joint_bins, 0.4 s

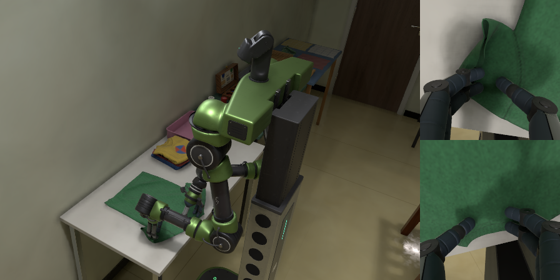R joints -43 -25 119 24 -62 140, 253 -2 18, 0 0 -100, -21 -98 0, 40, tips 0 -29 146, 12 28 146, -12 28 147. L joints 6 -21 117 40 -94 96, 329 175 20, -2 0 -100, 14 -99 0, 16, tips 0 17 146, 12 -16 147, -12 -16 146. Torso joints 649. Base. Camera -393 1144 1328, 38 -74 -55, -86 -50 8

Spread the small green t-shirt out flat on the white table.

128 128 128 128 128 128 80 128 129 128 128 127 128 128 128 128 129 128 128 128 127 127 32 128 128 128 128 128 128 128 128 128 128 128 128 128
